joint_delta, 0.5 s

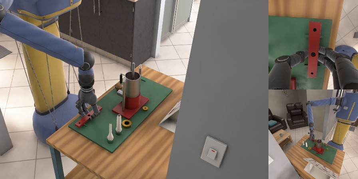R joints 90 51 -121 95 -59 -3 -47, 733 -423 898, 0 0 -100, -100 0 0, 26, tips 0 -25 176, 15 24 178, -15 24 178. Torso joints 895. Base. Camera 1561 -1261 2030, -42 65 -63, 82 58 5

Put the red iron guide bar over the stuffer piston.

R554499531527430527528485t500524490i500481493m500482493 B500500500
